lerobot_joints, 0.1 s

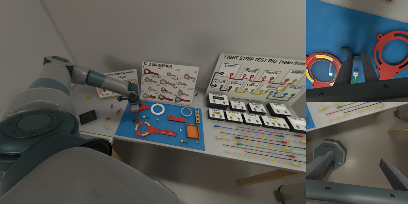R joints -15 124 15 121 -62 72 -145, 449 -426 431, 0 0 -100, 0 -100 0, 128. L joints 65 65 -103 110 -115 61 6, 457 407 18, 0 0 -100, 72 70 0, 23. Torso joints 897. Base. Head 33 50. Camera 119 42 755, 54 35 -77, 55 -84 0
{"right_j1.pos": -14.8, "right_j2.pos": 123.9, "right_j3.pos": 15.2, "right_j4.pos": 120.7, "right_j5.pos": -62.1, "right_j6.pos": 72.1, "right_j7.pos": -144.8, "right_grip.pos": 100, "left_j1.pos": 64.6, "left_j2.pos": 65.4, "left_j3.pos": -102.9, "left_j4.pos": 109.8, "left_j5.pos": -114.9, "left_j6.pos": 60.7, "left_j7.pos": 6.4, "left_grip.pos": 18, "t1.pos": 897.4, "forward.pos": 0.0, "left.pos": 0.0, "turn_left.pos": 0.0, "pan.pos": 33.2, "tilt.pos": 49.9}

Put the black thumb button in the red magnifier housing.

{"right_j1.pos": -14.8, "right_j2.pos": 123.9, "right_j3.pos": 15.2, "right_j4.pos": 120.7, "right_j5.pos": -62.1, "right_j6.pos": 72.1, "right_j7.pos": -144.8, "right_grip.pos": 100, "left_j1.pos": 64.5, "left_j2.pos": 65.3, "left_j3.pos": -102.9, "left_j4.pos": 109.7, "left_j5.pos": -114.8, "left_j6.pos": 60.7, "left_j7.pos": 6.3, "left_grip.pos": 9, "t1.pos": 897.4, "forward.pos": 0.0, "left.pos": 0.0, "turn_left.pos": 0.0, "pan.pos": 33.1, "tilt.pos": 49.9}
